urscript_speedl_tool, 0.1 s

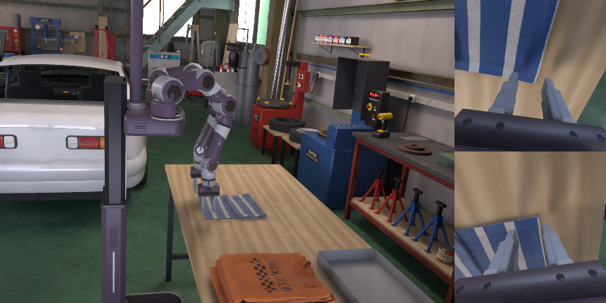R -33 788 1805, 4 100 1, -98 4 -22, 40. L -86 787 2045, 3 100 1, -97 3 -22, 38. Base. Camera 1654, 2 27 96, 100 -7 0

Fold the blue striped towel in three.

speedl(in_tool([0.000, 0.004, 0.003, 0.00, 0.00, 0.00]), a=5) # right
rq_move(148) # right
speedl(in_tool([-0.001, 0.007, 0.002, 0.00, 0.00, 0.00]), a=5) # left
rq_move(147) # left
set_base([0.000, 0.000, 0.00])
